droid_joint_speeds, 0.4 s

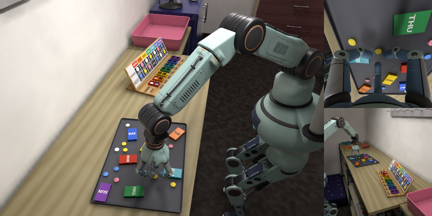R joints -43 51 71 -7 52 70, 434 431 35, 0 1 -100, 92 -38 0, 27, tips 0 -21 133, 19 11 133, -18 11 133. Torso joints 272. Base. Camera 305 907 741, 17 -75 -64, -98 -22 0

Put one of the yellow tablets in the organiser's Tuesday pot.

[0.01, 0.09, -0.01, -0.01, -0.08, 0.00, 0.81, 0.000, 0.000, 0.000, 0.000, 0.000, 0.000, 0.000, 0.000, 0.000, 0.000, 0.000, 0.000, 0.000]
